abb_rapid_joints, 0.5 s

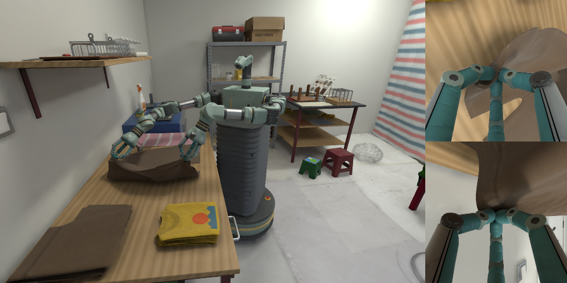R joints 78 48 -77 71 -156 54 158, 771 -431 895, 83 -18 -53, 44 79 42, 0, tips 0 -9 144, 6 4 142, -6 4 142. L joints 94 10 -87 70 -127 75 -3, 688 -54 937, 49 -32 -81, 54 -62 57, 3, tips 0 9 143, 10 -4 142, -7 -4 142. Torso joints 253. Base. Camera 1380 459 1379, -81 -43 -39, -46 89 -1
T_ROB_R: MoveAbsJ [77.6,47.8,-77.4,71.5,-155.8,53.9,158.5], vmax, fine, tool0;
T_ROB_R: g_MoveTo 0.0;
T_ROB_R: Set_thumb [0.0,-9.4,143.5];
T_ROB_R: Set_index [6.0,3.5,142.4];
T_ROB_R: Set_middle [-6.5,3.9,142.4];
T_ROB_L: MoveAbsJ [94.0,9.7,-86.6,70.1,-126.6,74.9,-3.1], vmax, fine, tool0;
T_ROB_L: g_MoveTo 2.7;
T_ROB_L: Set_thumb [0.0,9.3,142.9];
T_ROB_L: Set_index [9.8,-4.3,142.5];
T_ROB_L: Set_middle [-7.0,-3.8,142.3];
Set_torso [252.7];
Set_base [0.0,0.0,0.0];

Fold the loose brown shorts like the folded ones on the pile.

T_ROB_R: MoveAbsJ [78.4,41.5,-76.9,62.7,-154.5,52.1,156.1], vmax, fine, tool0;
T_ROB_R: g_MoveTo 13.3;
T_ROB_R: Set_thumb [0.0,9.3,131.6];
T_ROB_R: Set_index [-15.5,-8.6,125.2];
T_ROB_R: Set_middle [15.1,-9.1,125.2];
T_ROB_L: MoveAbsJ [93.5,8.9,-85.7,61.7,-123.1,73.2,-10.9], vmax, fine, tool0;
T_ROB_L: g_MoveTo 10.2;
T_ROB_L: Set_thumb [0.0,-7.6,132.0];
T_ROB_L: Set_index [-14.1,7.4,125.4];
T_ROB_L: Set_middle [14.5,8.2,125.5];
Set_base [-23.3,-15.3,0.0];
